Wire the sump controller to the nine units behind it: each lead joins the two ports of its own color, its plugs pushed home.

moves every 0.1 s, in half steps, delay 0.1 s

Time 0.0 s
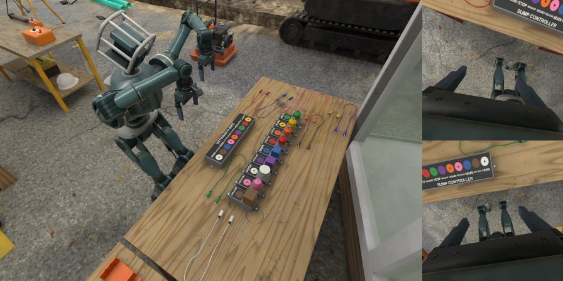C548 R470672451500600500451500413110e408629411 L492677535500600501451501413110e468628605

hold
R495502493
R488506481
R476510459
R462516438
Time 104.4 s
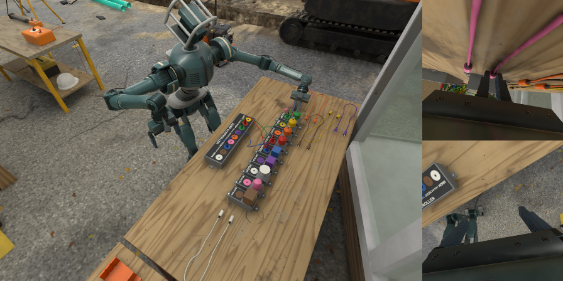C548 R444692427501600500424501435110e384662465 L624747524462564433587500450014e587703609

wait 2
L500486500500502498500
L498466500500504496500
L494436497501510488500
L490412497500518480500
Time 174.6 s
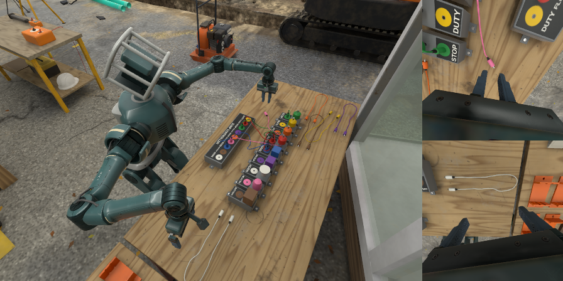C548 R473692324501600501468501405110e401662326 L577718522507600497412507547025e506673557

L419442427467470509500
L408464420469468509500
L402488416469468509500
L399508411467468509500
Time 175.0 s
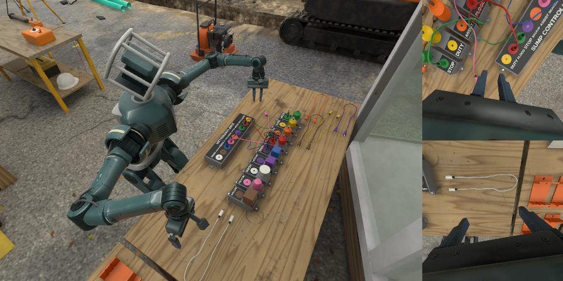C548 R473692324501600501468501405110e402662326 L559707506505597475403511523025e499671565

L399518409467468509500
L399522411467468509500
L401528411469470509500
L404534416469470509500
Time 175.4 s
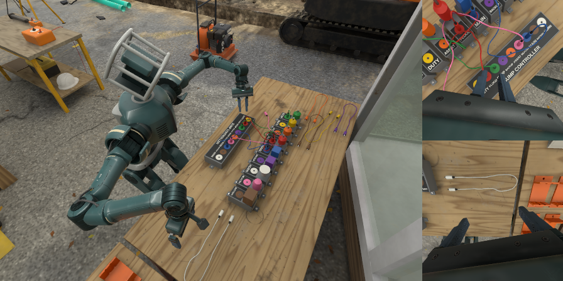C548 R473692324501600501468501405110e402662326 L537710488508588453400508498025e489675574

L417536425473474507500
L432536439479480506500e489504509
L452528457485488505500e496500504
L472516475492494501500
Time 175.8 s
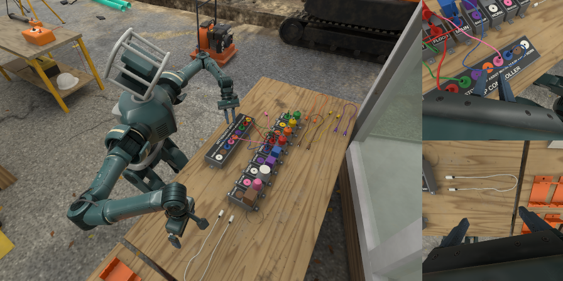C548 R473692324501600501468501405110e402662326 L520717473513579440402501480025e485677577

L487508491
hold
L500500500
hold
L500502498
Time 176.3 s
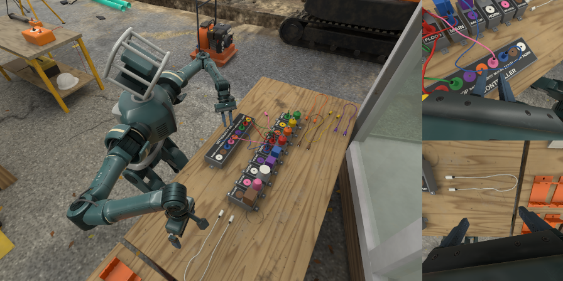C548 R473692324501600501468501405110e401662326 L517719471513577438402500479025e484677577

L501508490
L504518482
L507534467498500500500
L511546455
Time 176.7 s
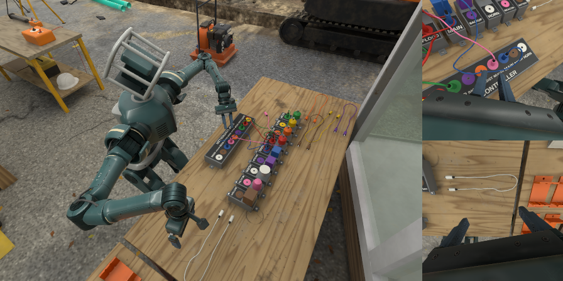C548 R473692324501600500468501405110e401662326 L518721468513577438402500479025e487677576

L511548453
L508542461
L505530474
L501516486
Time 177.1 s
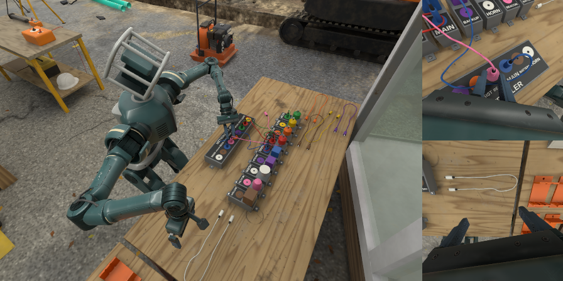C548 R473692324501600500468501405110e401662326 L519730459513577437402499479025e496681568

L503506494
hold
L500500500
hold
L500500500500500498475
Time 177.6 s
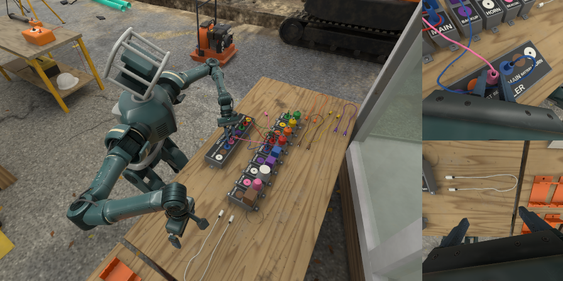C548 R473692324501600500468501405110e401662326 L520732457513576437402499479025e498682567

hold
L500500500500500500500
hold
hold
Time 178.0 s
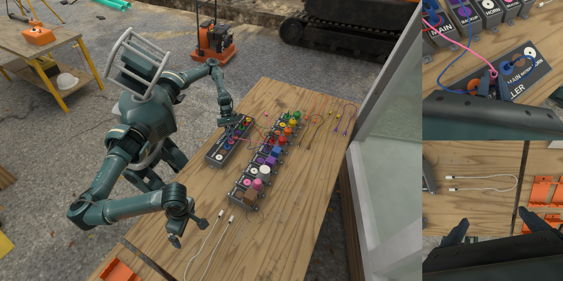C548 R473692324501600500468501405110e401662326 L519732457514576437402500479014e498682567

hold
L500496502
L500490502
L500484500
L500478500
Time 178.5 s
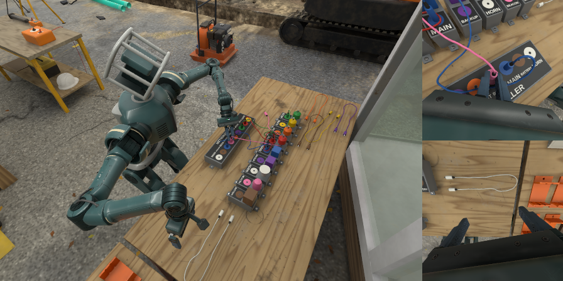C548 R473692324501600501468501405110e401662326 L519732457513577437402499479014e498682567

L500470500
L500466502
L500472502e497484506
L500476500
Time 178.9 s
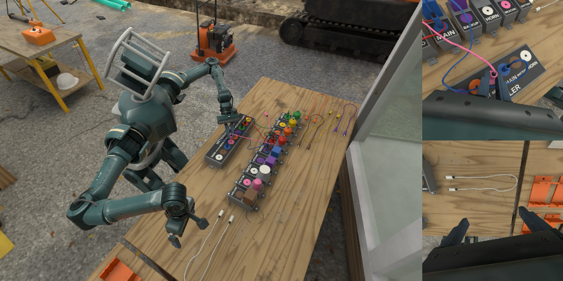C548 R473692324501600500468501405110e401662326 L519727458514576437402500479014e497681567

L498486498
hold
hold
L500500500
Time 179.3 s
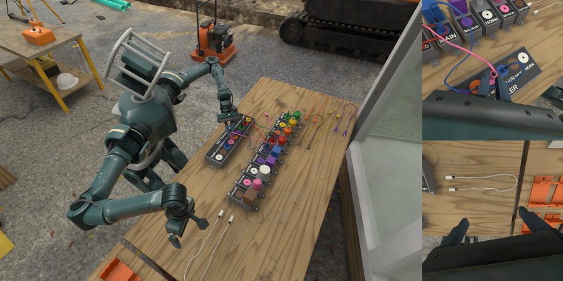C548 R473692324501600500468501405110e401662326 L519724457514577437402500479014e498679567

L500496500
L504484496498500498500
L513468493498500496500
L528444483499502492500
L543424472497500488500
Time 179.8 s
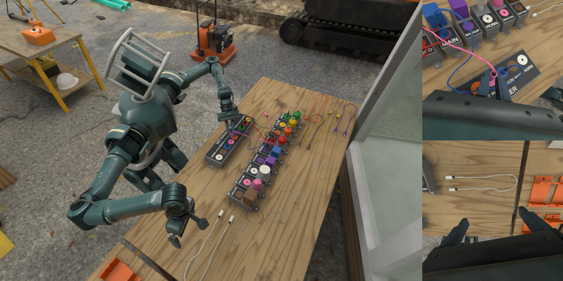C548 R473692324501600500468501405110e401662326 L521721457515576437402501479014e498678566

L562416460495498485500
L578416450495496485500e542470448
L589426439497494492500e550466429
L594440431498490496500e551472419
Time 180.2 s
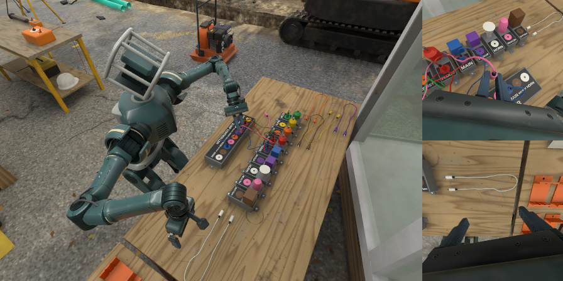C548 R473692324501600500468501405110e401662326 L533704449523573435403510478014e505673558

L598456428500486502500e547476410
L602464428499482508500
L607470435499476510500
L612472449499472512500
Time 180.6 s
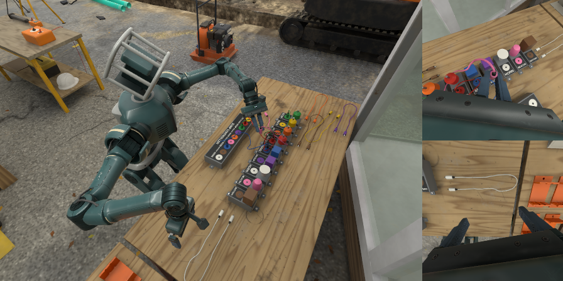C548 R473692324501600500468501405110e401662326 L552694435527573437405510470014e516667538

L618472470496466516500
L622474490494460517500e509480412
L617474514492456517500e501480428
L609470533490456517500e499480432
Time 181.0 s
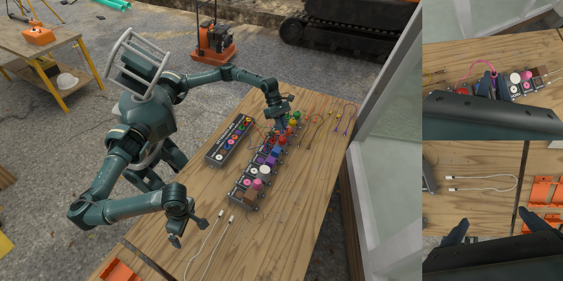C548 R473692324501600500468501405110e401662326 L579687425532576443415496447014e520664517

L593462556488460515500e495478455
L577454576491464511500
L549444589493476505500
L519438592498488498500
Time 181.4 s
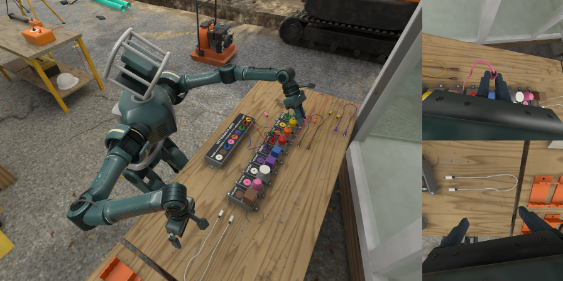C548 R473692324501600500468501405110e401662326 L600679436539576449435483426014e519659507

L483438591505504490500
L451444585511516487500
L432460571516520486500e479488608
L430476555515520488500e477490590
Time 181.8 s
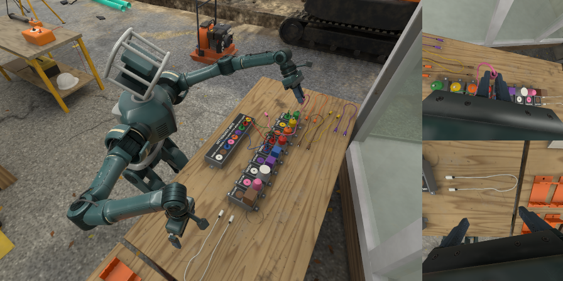C548 R473692324501600501468501405110e401662326 L598666455544575450434489425014e517655523

L446488537511516493500
L466494521506510499500
L483500508
hold
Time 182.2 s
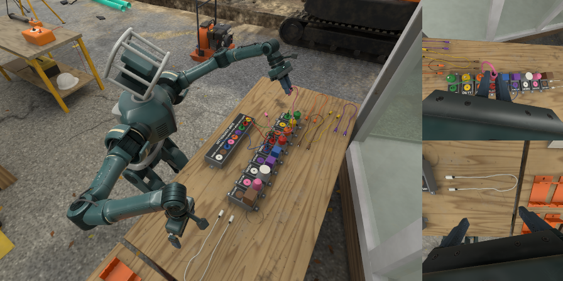C548 R472692324501600501468501405110e401662326 L587662464544576452427499432014e513654537

hold
hold
L489500507502500496500
L472498517505502494500
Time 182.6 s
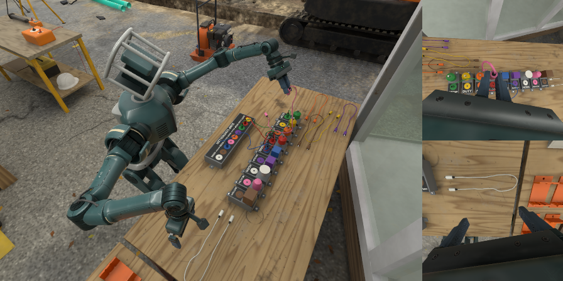C548 R473692324501600501468501405110e401662326 L585662464543577452426500433014e513654538

L448496533507506487500
L429498543512510479500
L411510545517516474500
L402526538519520472500e445524587
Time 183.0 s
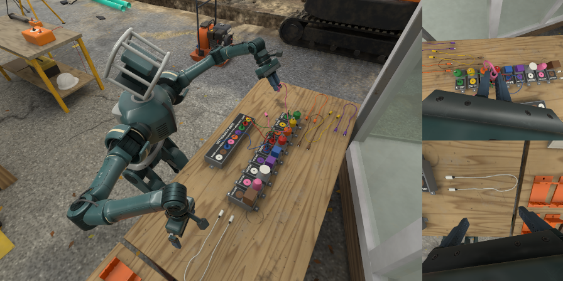C548 R473692324501600501468501405110e401662326 L573662472550574455423514437014e508656550

L401546526517522476500
L402564510516524484500
L406580492513526491500
L410588477508528497500
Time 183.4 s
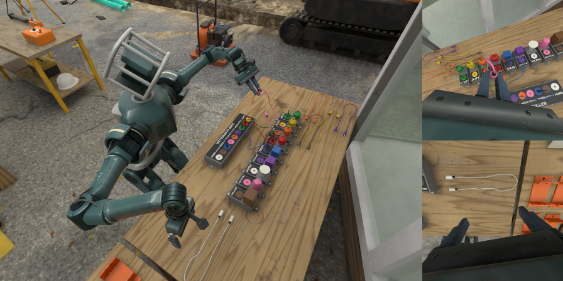C548 R473692324501600501468501405110e401662326 L551672477555570455418534453014e497662566

L417594463502528504500
L422596454497526512500
L427600446494524519500
L433602447491520525500e511518491
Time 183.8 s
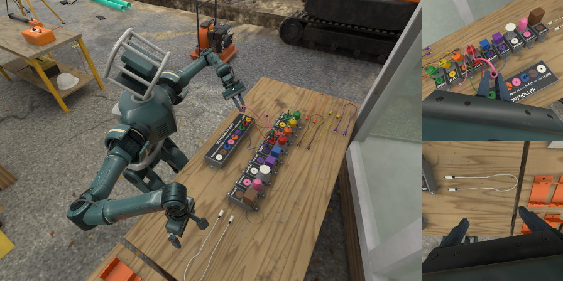C548 R473692324501600501468501405110e401662326 L533693468542572445409530471014e493669571

L444606456491514529500e513520489
L455608469493510529500e511524493
L468604483495504526500
L483588494498500520500
